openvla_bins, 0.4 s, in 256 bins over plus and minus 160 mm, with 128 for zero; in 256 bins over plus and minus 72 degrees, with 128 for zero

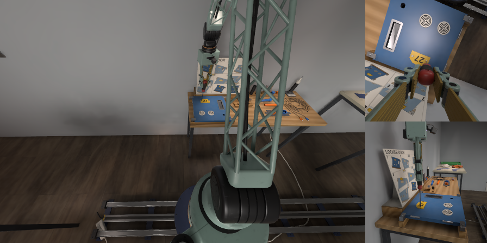R 170 -295 950, 2 65 76, -97 20 -15, 31. Base. Camera 774, 0 -64 -77

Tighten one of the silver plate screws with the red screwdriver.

128 125 125 128 99 92 31 128 128 128
